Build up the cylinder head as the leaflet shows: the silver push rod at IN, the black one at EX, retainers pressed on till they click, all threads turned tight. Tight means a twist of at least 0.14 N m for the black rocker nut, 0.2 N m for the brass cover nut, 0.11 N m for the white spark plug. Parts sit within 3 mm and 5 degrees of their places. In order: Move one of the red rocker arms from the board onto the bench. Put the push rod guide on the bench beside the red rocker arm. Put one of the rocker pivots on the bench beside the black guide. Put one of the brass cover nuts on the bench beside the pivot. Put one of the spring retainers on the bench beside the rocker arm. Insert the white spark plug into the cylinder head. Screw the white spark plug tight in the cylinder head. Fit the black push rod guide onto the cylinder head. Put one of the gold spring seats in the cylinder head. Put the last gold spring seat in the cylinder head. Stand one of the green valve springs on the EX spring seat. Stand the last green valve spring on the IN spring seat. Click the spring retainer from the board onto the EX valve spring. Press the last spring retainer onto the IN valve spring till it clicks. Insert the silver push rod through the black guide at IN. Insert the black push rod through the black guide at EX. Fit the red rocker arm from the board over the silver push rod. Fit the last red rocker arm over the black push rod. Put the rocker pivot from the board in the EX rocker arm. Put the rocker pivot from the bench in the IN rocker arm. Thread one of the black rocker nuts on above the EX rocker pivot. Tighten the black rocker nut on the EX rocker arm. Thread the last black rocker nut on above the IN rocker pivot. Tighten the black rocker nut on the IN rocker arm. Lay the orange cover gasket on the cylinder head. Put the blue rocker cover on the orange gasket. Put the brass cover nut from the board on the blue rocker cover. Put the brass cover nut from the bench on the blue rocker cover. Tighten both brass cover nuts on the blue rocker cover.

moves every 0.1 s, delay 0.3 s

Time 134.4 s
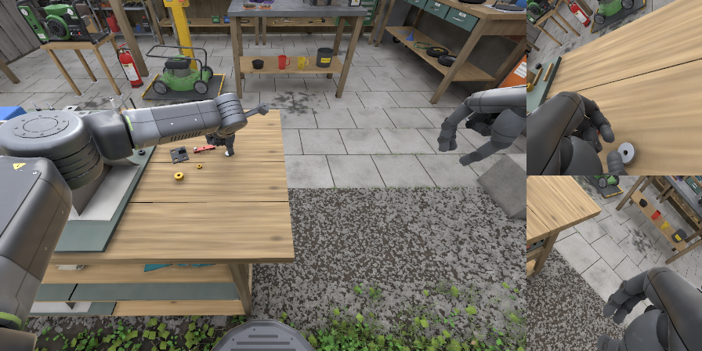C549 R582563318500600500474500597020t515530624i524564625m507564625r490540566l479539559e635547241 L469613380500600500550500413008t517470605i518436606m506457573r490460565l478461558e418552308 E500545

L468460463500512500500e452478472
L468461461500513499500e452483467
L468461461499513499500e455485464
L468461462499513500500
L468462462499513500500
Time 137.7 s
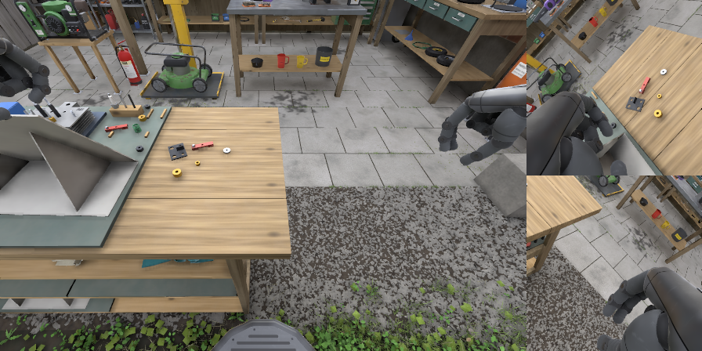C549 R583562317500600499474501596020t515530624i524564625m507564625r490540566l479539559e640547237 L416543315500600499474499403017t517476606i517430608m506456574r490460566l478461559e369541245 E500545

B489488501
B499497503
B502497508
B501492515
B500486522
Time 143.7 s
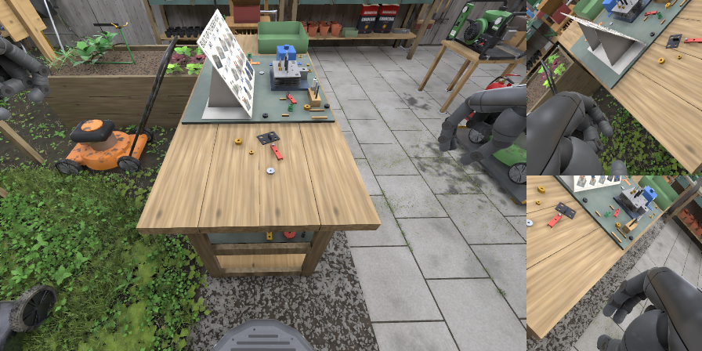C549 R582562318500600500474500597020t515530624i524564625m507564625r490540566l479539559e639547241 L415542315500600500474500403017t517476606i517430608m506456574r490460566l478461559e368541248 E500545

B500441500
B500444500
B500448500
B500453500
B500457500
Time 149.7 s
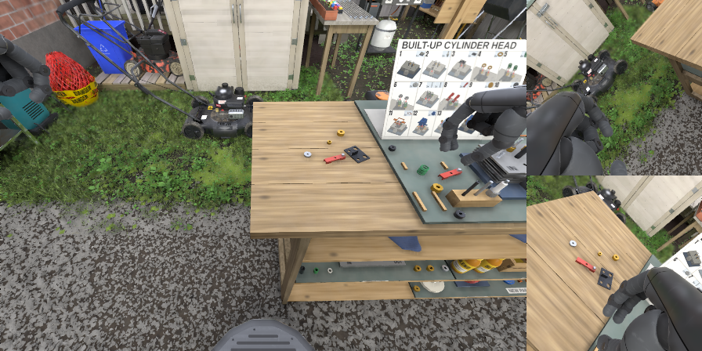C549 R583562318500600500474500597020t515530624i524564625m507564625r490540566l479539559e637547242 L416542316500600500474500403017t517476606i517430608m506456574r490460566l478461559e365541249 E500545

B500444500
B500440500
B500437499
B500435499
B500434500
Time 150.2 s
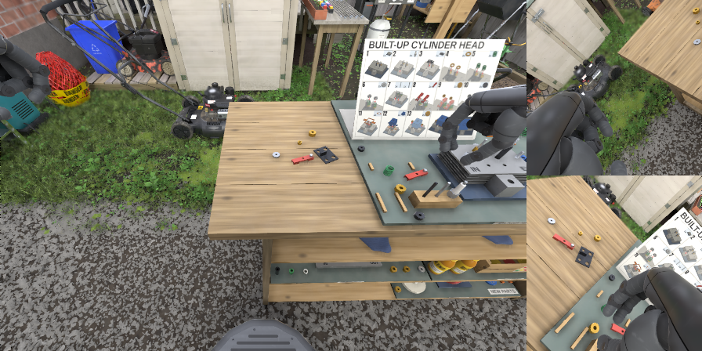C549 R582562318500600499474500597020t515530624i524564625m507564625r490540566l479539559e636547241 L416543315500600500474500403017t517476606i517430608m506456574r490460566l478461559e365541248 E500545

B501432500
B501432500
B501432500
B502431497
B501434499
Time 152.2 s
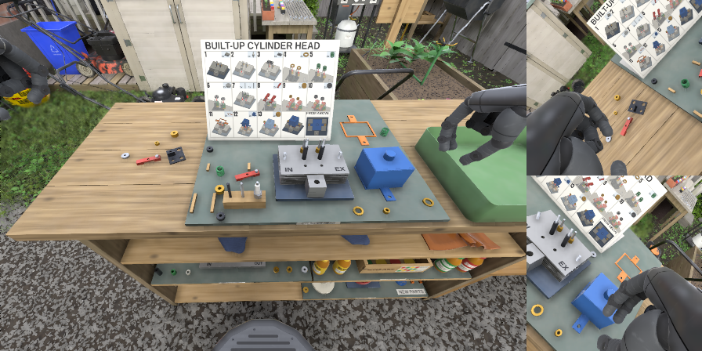C549 R582562318500600500474500596020t515530624i524564625m507564625r490540566l479539559e636547241 L415542315500600500474500403017t517476606i517430608m506456574r490460566l478461559e364541249 E500545

B504484500
B507469500
B509457500
B510453500
B509457500
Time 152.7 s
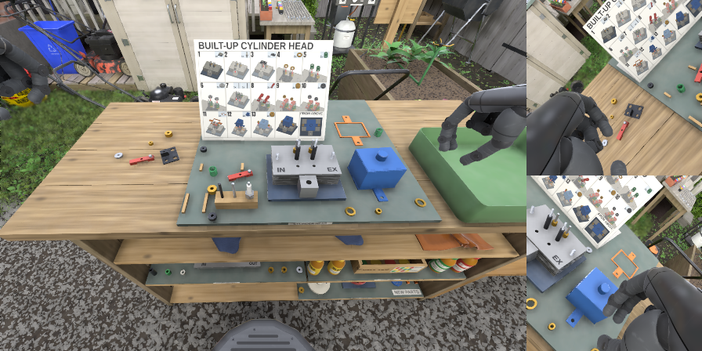C549 R583561318501600500474500597020t515530624i524564625m507564625r490540566l479539559e641547242 L416543316501600500474500403017t517476606i517430608m506456574r490460566l478461559e369541250 E500545

B507469500
B504484500
hold
hold
hold
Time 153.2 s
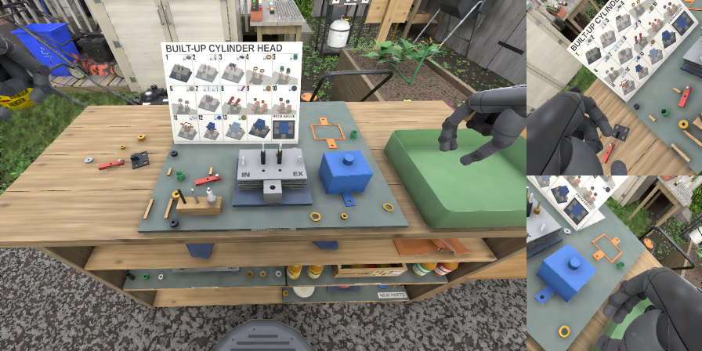C548 R582561319500600500474499596020t515530624i524564625m507564625r490540566l479539559e637547245 L415542316500600501475501403017t517476606i517430608m506456574r490460566l478461559e365541253 E500545

hold
hold
hold
hold
hold
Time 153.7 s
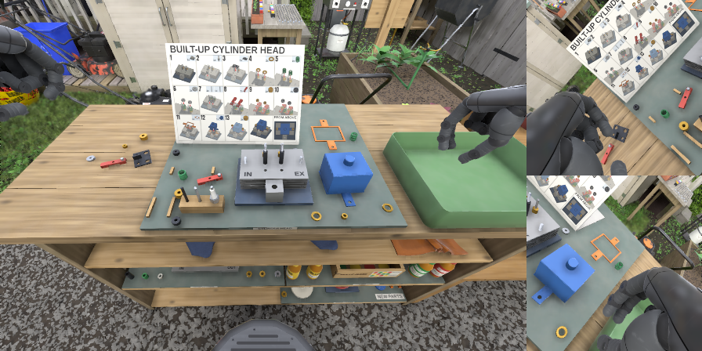C548 R585563322500600500474500597020t515530624i524564625m507564625r490540566l479539559e639548246 L418543319500600500474500403017t517476606i517430608m506456574r490460566l478461559e368540256 E500545

hold
hold
R502502501500500500500 L501501501 B502499500
L501501501 B512493501
B525486503
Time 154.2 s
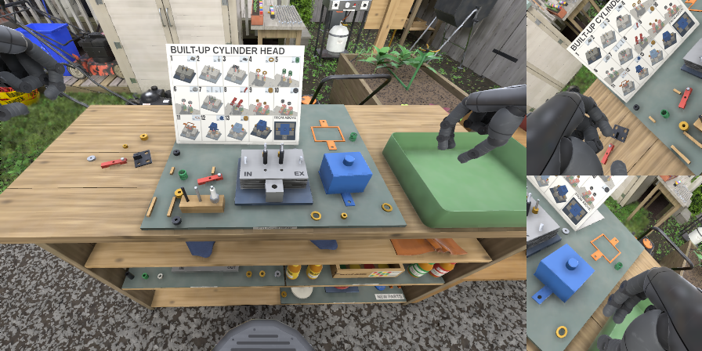C548 R585563322500600500474500597020t515530624i524564625m507564625r490540566l479539559e639548247 L419543320500600500474500403017t517476606i517430608m506456574r490460566l478461559e369540257 E500545

B533481502
B531483500
B520490500
R490497508
hold
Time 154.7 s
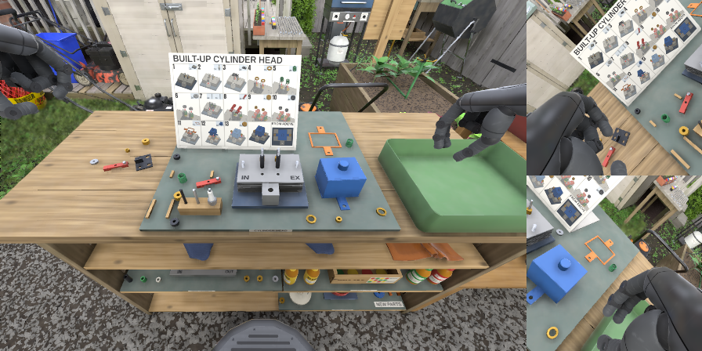C546 R585563329500600501474499597020t515530624i524564625m507564625r490540566l479539559e637547264 L418543327499600502474502403017t517476606i517430608m506456574r490460566l478461559e369541274 E500545

hold
hold
L495503504
hold
hold
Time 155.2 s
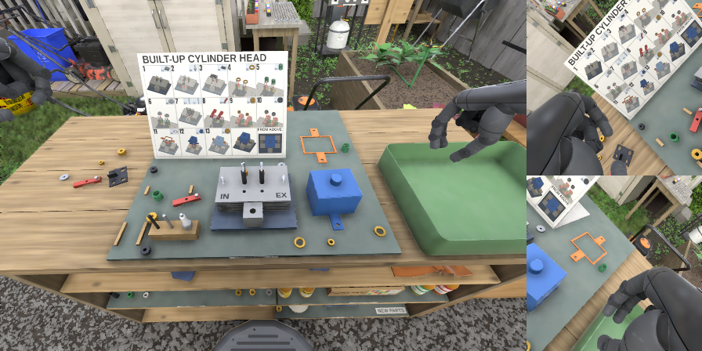C548 R578563320500600500474500597020t515530624i524564625m507564625r490540566l479539559e630546248 L412542318499600500474500403017t517476606i517430608m506456574r490460566l478461559e359543251 E500545

hold
hold
hold
R492502498 L497502498500500500500 B499500500
R483503499t500497500i500502500m500503500
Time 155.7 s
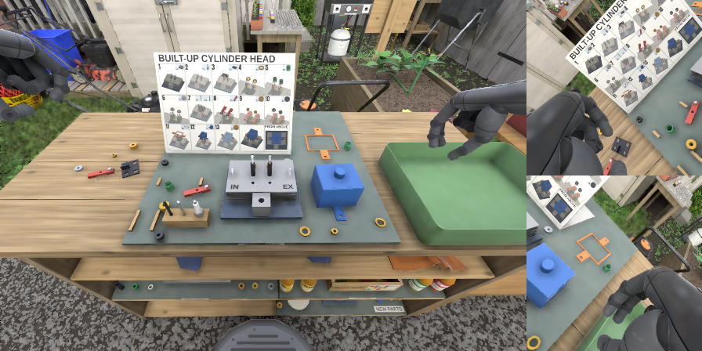C548 R583564326500600499474501597020t515530624i524564625m507564625r490540566l479539559e635546253 L416544323499600500474499403017t517476606i517430608m506456574r490460566l478461559e365541260 E500545

R471505499500498499500t500494500i500505500m500505500
R460508501500497499500
R450512503499497500500
R445513503500497501500
R443512501500496501500e488483524
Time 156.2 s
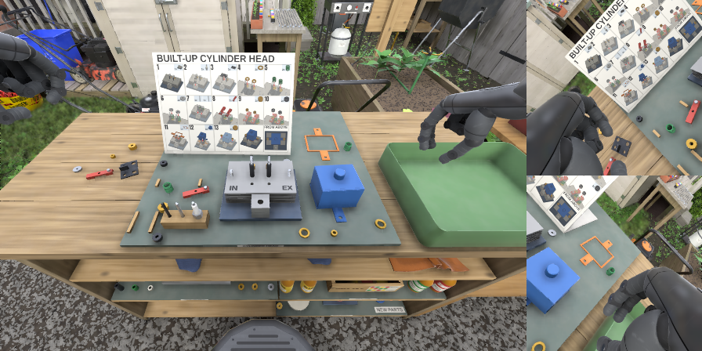C547 R574566325501600500472500596027t515526625i524568625m507568625r490540566l479539559e633544258 L415544322499600500475500403017t517476606i517430608m506456574r490460566l478461559e365542260 E500545

R441512499500496501500e482478529
R441511498500497500500e477477534
R440512498500497500500e473478537
R441511499500496501500e467478536
R439512500500496501500
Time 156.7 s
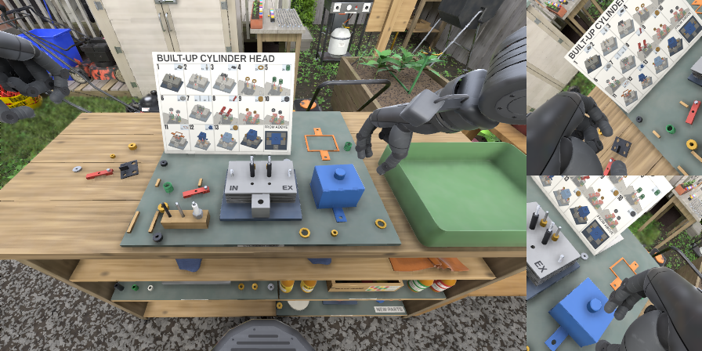C547 R545572324501600500467500594031t515524624i524569625m507569625r490540566l479539559e623535279 L416544323499600500474499403017t517476606i517430608m506456574r490460566l478461559e365541260 E500545

R440512500500496501500
R441512499500496501500
R441512499500496500500e445481530
R441512499500497500500
R440512499500497501500
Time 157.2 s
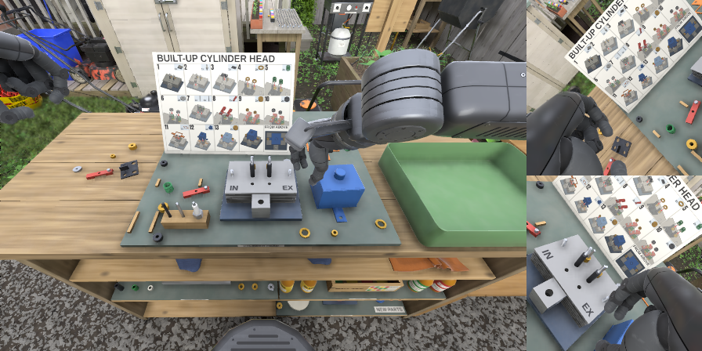C548 R514578322501600500460500592031t515524624i524569625m507569625r490540566l479539559e600529301 L416544323499600500474499403017t517476606i517430608m506456574r490460566l478461559e365541259 E500545

R441512499500496501500
R440512499500496500500e438492514
R442513499500497500500e438491508
R447515499501497501500
R456517499501497501500
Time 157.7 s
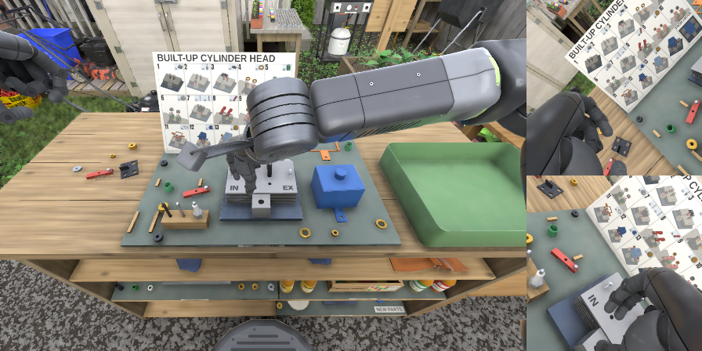C548 R483584321501600500454501589031t515524624i524569625m507569625r490540566l479539559e570528314 L416544322499600500474499403017t517476606i517430608m506456574r490460566l478461559e365541259 E500545

R470518500500498501500
R483517501
R493514502
R498509502
hold
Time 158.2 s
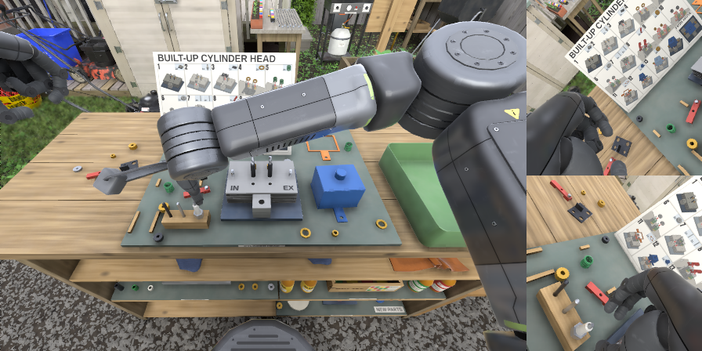C548 R461592320501600500451500587031t515524624i524569625m507569625r490540566l479539559e550533317 L416545322499600500474499403017t517476606i517430608m506456574r490460566l478461559e366541259 E500545

R500502501
hold
hold
hold
hold
R499502503
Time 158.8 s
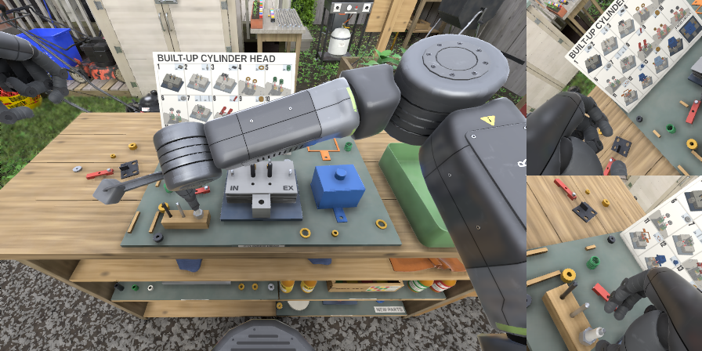C548 R460595320500600501451500587031t515524624i524569625m507569625r490540566l479539559e549534317 L416544322499600500474499403017t517476606i517430608m506456574r490460566l478461559e366541259 E500545

hold
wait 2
R501506500
R501512499499499500500
R501520500
R501525501e494511502
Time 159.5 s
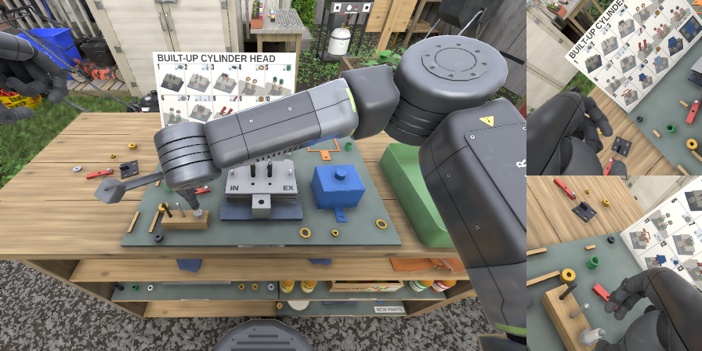C548 R460596320500600501450500587031t515524624i524569625m507569625r490540566l479539559e549534317 L416544322499600500474499403017t517476606i517430608m506456574r490460566l478461559e365541259 E500545

R500524501e495517503
R499521501e494514502
R499513502e493506500
R500511501e493506500
Re496502500
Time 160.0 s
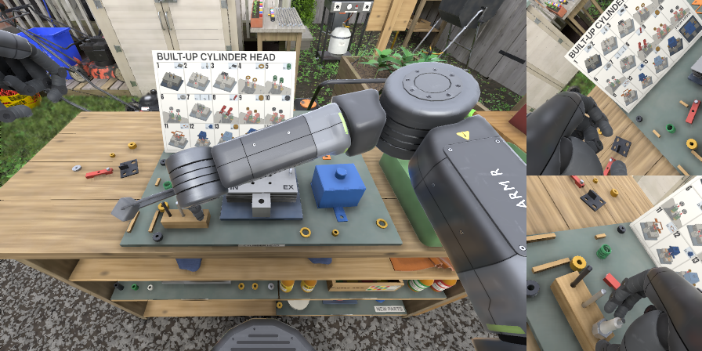C548 R460606319500600500450500586031t515524624i524569625m507569625r490540566l479539559e549542318 L416544322499600500474499403017t517476606i517430608m506456574r490460566l478461559e366542259 E500545

hold
hold
R499502501
Rt500506500i500495500m500495500
hold
Rt500506500i500495500m500495500
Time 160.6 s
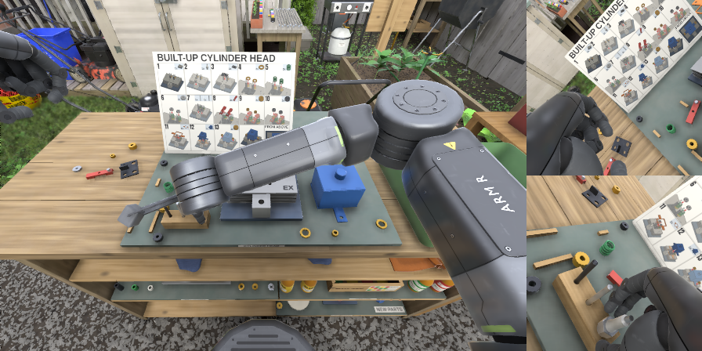C548 R460609319500600500450500586031t515524624i524569625m507569625r490540566l479539559e549547319 L416544322499600500474499403017t517476606i517430608m506456574r490460566l478461559e365541259 E500545

Rt500505500i500495500m500495500
Rt500504500i500495500m500495500
Rt500500499i500495500m500499500
Rt500505498i499498499m500497498
Rt501514496i499496498m499493497r500500498l500500498
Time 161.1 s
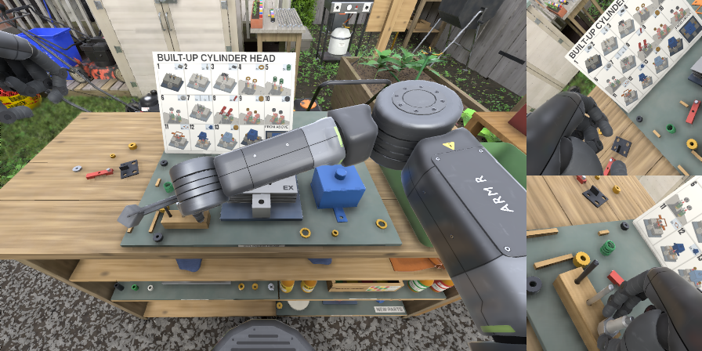C548 R460609319500600500450500586017t515530625i524562626m507563626r490540566l479539559e549547319 L416544322499600500474499403017t517476606i517430608m506456574r490460566l478461559e366541259 E500545

Rt501517496i499495498m499492497r500500497
Rt501515496l501500497
Ri499494498m500491496r500500497
R500500502r500500497l501501498
Rl500500498
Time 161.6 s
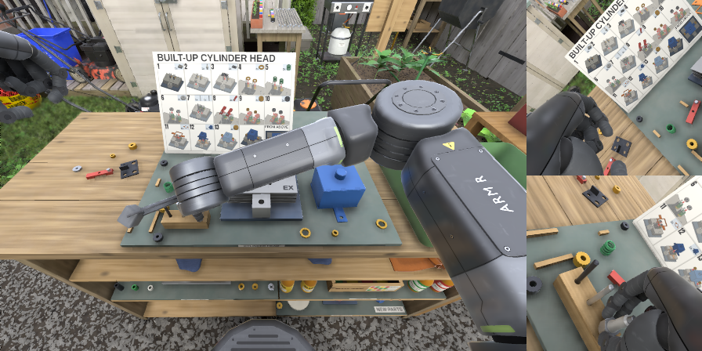C548 R460609319500600500450500586014t516533624i524561625m506563626r490540563l479539557e549547319 L416544322499600500474499403017t517476606i517430608m506456574r490460566l478461559e365541259 E500545

Rt500513496r500500497l500500498
hold
Rt499513496r500501497l500501498
hold
R500499501
R500495501r500501498l500501498
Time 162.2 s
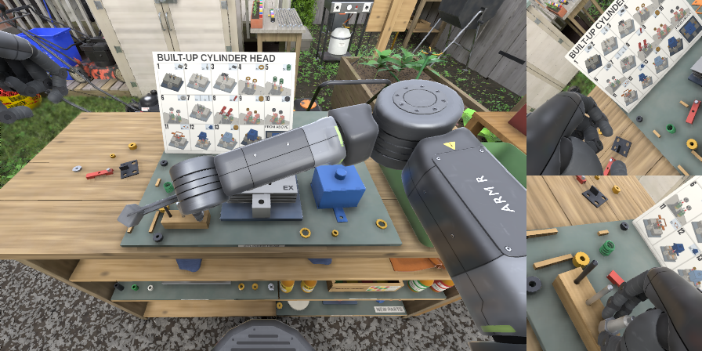C548 R460609319500600500450500586013t516533624i524560625m506563625r490540559l478540553e549547319 L416544322499600500474499403017t517476606i517430608m506456574r490460566l478461559e365541259 E500545

R500487501500499500500
R500478502500498500500
R504474502500493500500i499495499r500502499
R510474503500484500500t499514495i499495498
R519481505499473500500t499516494i499494498m500490496e536483496
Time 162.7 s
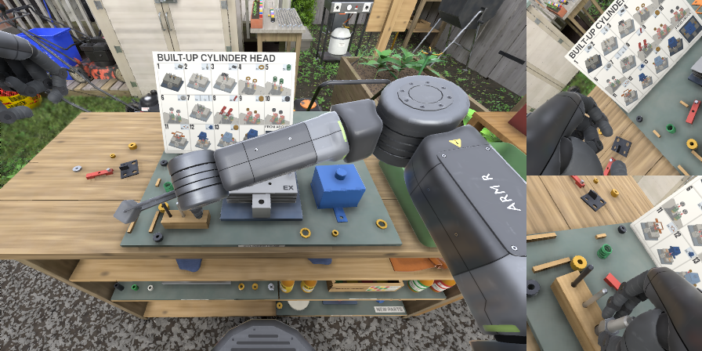C548 R460603319500600500449500586013t516533624i524560625m506563625r490542556l478542551e551544319 L416544322499600500474499403017t517476606i517430608m506456574r490460566l478461559e366541259 E500545

R526488507499463500500t500518493i499493497m500489495e548492495
R528494507499459500500t500519493i499492498m499488495e547501494
R527497506499460500500e540505493
R525495507500461500500i498493498
R525497507500461500500
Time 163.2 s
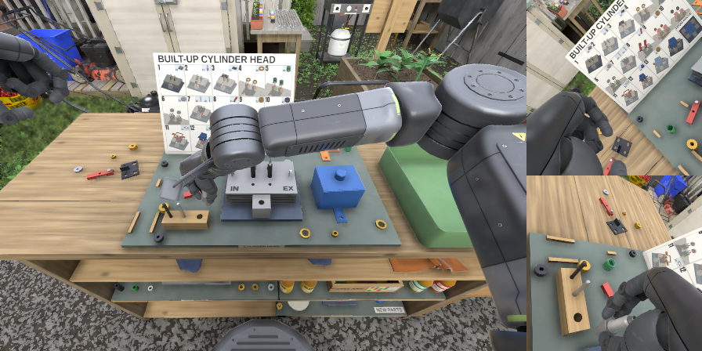C548 R470593321500600500413500549013t515533624i524559624m507563625r490543555l478542551e570542317 L416544322499600499474499403017t517476606i517430608m506456574r490460566l478461559e365541259 E500545

R525499506499461500500e516526497
R527497507499459500500e509525498
R529497508500455499500
R529498509501455499500
R526501508500458499500
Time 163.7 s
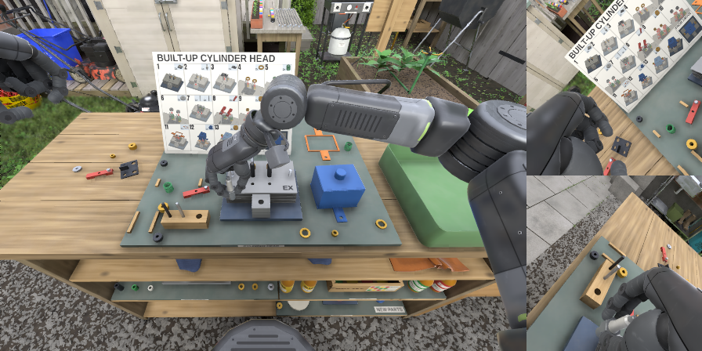C548 R484592323500600499402500481012t515534624i523559625m505563625r490543555l478542551e581556315 L416544322499600500474499403017t517476606i517430608m506456574r490460566l478461559e365541259 E500545

R520506506500468499500
R513512505500478499500
R506514504500489499500
R502511504t500515495i499496498m500489495e505497499
R500507503t500512496i500497499m500491496e509494498
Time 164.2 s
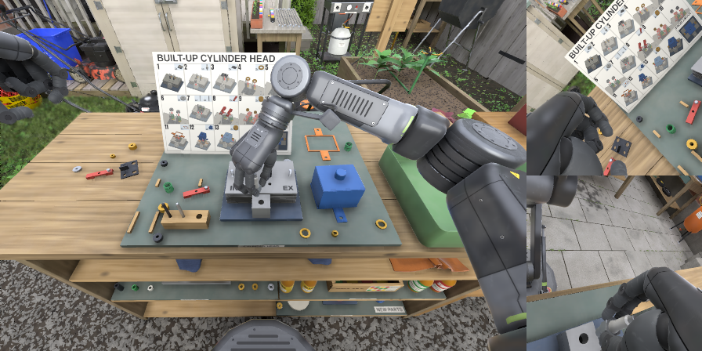C548 R497593325500600500433500426012t515534624i523559625m505563625r490543555l478542551e576561316 L416544322499600500474499403017t517476606i517430608m506456574r490460566l478461559e365541259 E500545

hold
hold
hold
R499501503
hold
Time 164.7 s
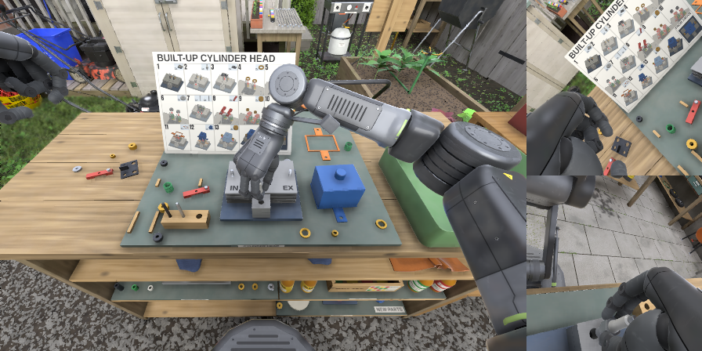C548 R498596326500600500436500423013t515533624i524559625m505563625r490543555l478542551e576561317 L416544322499600500474499403017t517476606i517430608m506456574r490460566l478461559e365541259 E500545

R498501504
Rt500514496i499496499m500490496
R499501504500499500500t500514495i499496498
R499501503t500515495i499495498
Rm500489495
hold
R500502502
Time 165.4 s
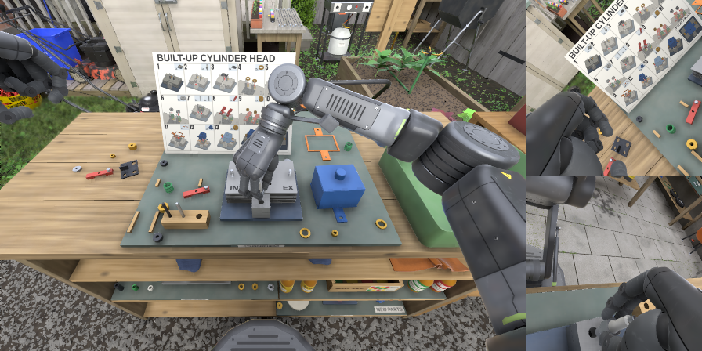C548 R497596326500600500436500423013t515533624i524559624m506563625r490543555l478542551e576561317 L416544322499600500474499403017t517476606i517430608m506456574r490460566l478461559e365541259 E500545

R502503502499500501500
R502505502
R502507502499500501500
R501509503
R500509503
R499508503
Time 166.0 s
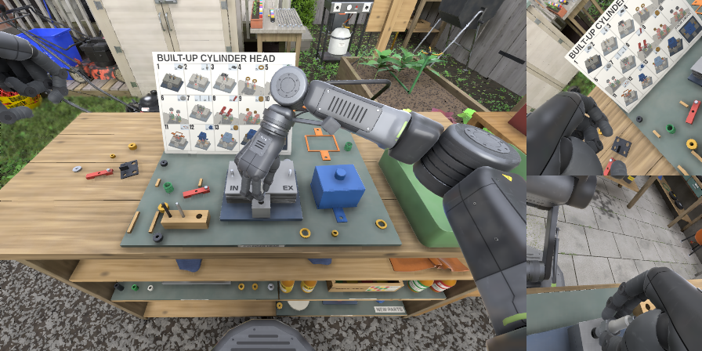C548 R498597326499600499436499423012t515533624i524559624m506563625r490543555l478542551e577563316 L416544322499600500474499403017t517476606i517430608m506456574r490460566l478461559e365541259 E500545

R499508503
R499507503
R499505503
hold
hold
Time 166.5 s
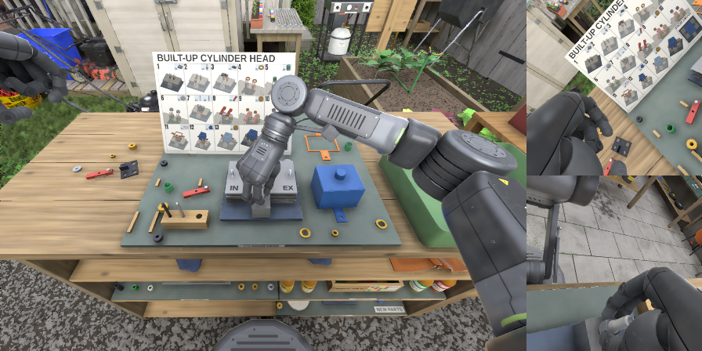C548 R498601326499600499436498423012t515533624i524559624m506563625r490543555l478542551e577565316 L416544322499600500474499403017t517476606i517430608m506456574r490460566l478461559e365541259 E500545

R499503502500515500500
R499503502500531500500
R499502502500544500500t500516495e545491483
R499502502500551500500t500518494i498495498m500488495
R499503502500549501500e541476482
R498502502500546501500t500517494
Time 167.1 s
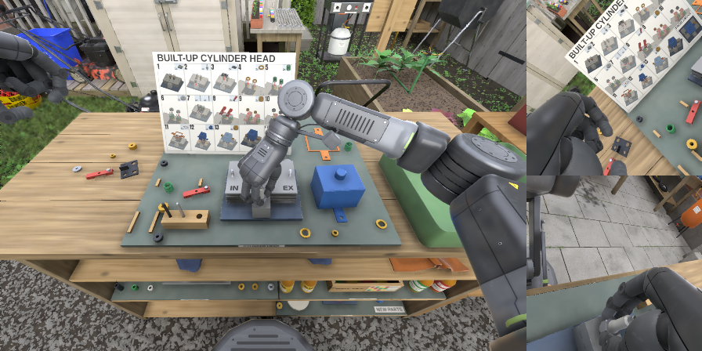C548 R498602326499600499417499445012t515533624i524559624m506563625r490543555l478542551e587565313 L416544322499600500474499403017t517476606i517430608m506456574r490460566l478461559e365541259 E500545

R498502503500543501500
R498502503500541501500e510474494
R498503503500540500500
R499503503500541500500
R499502503500544500500
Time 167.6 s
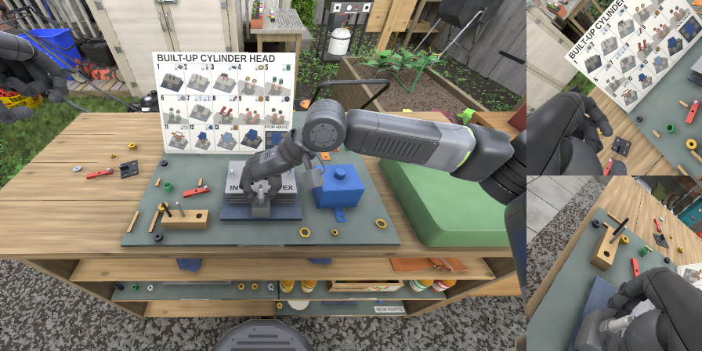C547 R498602325499600501403498525012t515533624i523559624m506563625r490543555l478542551e597555308 L416544323499600500474499403017t517476606i517430608m506456574r490460566l478461559e365541260 E500545

R498502504500547500500
R498502504500552500500e457491519
R499502504500556499500e445490521
R499502504500557499500e439485519
R499502504500558499500e436470514
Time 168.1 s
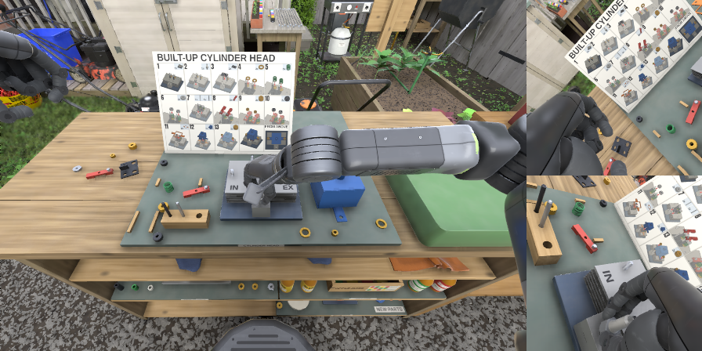C548 R497601325499600501450498587013t515533624i523559624m506563625r490543555l478542551e587553313 L416544323499600500474499403017t517476606i517430608m506456574r490460566l478461559e365541260 E500545

R500502504500557499500e434453505
R500502504500557498500e437447497 Le496504487
R501502504500558498500e441452491
R501502504500556499500e455467490
R501502503499547499500e469484493
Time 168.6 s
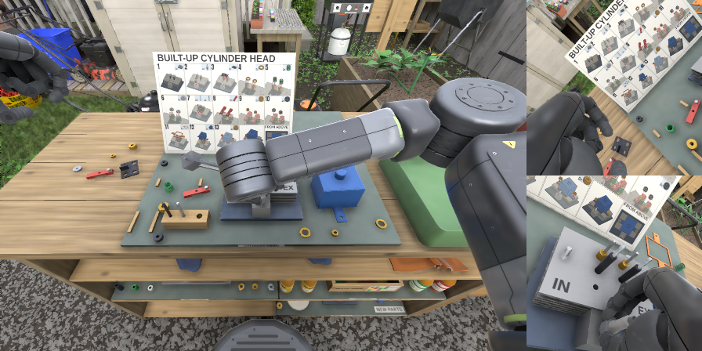C548 R497602326500600501539499592013t514533624i523559624m506562625r490543555l478542551e564543319 L416544323499600500474499403017t517476606i517430608m506456574r490460566l478461559e366541260 E500545

R501502503499538500500i500496499m500489495
R501502502499531500500e483480491
R501502502499520500500e484471488
hold
hold
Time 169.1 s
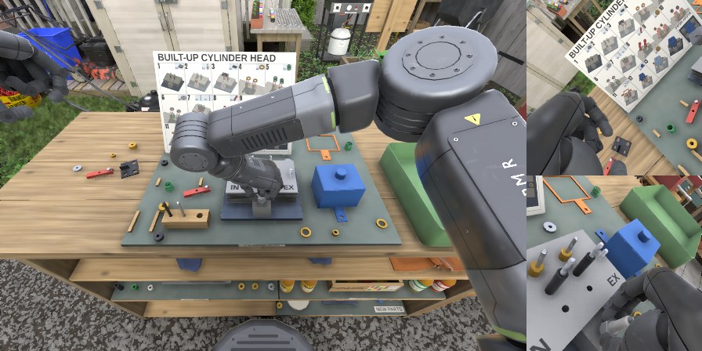C548 R498602327502600501596498527013t514533624i523558624m506562625r490543555l478542551e545533316 L416544323499600500474499403017t517476606i517430608m506456574r490460566l478461559e366541260 E500545

hold
R500502502499498500500t502515495i499498499m499491496
R500502502499497500500t501506499i500499500m500496499e504495499
Rt500499500i500501500m500501500
R500502502500497500500t500499500i500501500
